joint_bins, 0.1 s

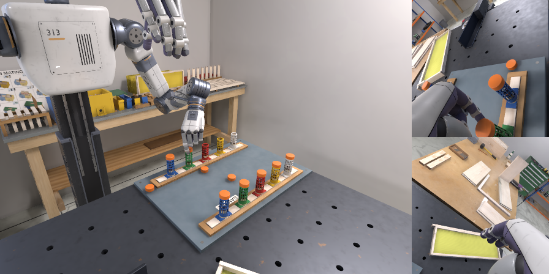R joints 112 10 -88 73 -104 85 -116, 633 30 1337, 0 0 -100, 100 0 0, 96, tips 15 -12 123, 21 106 124, 4 106 125, -13 107 122, -28 104 102. L joints -6 26 7 123 54 -85 -36, 408 246 964, 3 -2 -100, -64 77 -3, 10, tips 15 -30 124, 15 -66 125, 7 -45 63, -10 -43 56, -22 -42 51. Torso joints 833. Base. Camera 1039 -214 1378, -69 59 -43, 65 76 1

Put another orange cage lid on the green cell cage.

128 127 128 127 128 128 128 255 128 128 128 128 128 128 128 128 128 128 128 128 128 128 128 127 127 129 125 130 130 125 0 128 128 128 128 128 128 128 128 128 128 128 128 128 128 128 128 128 128 128
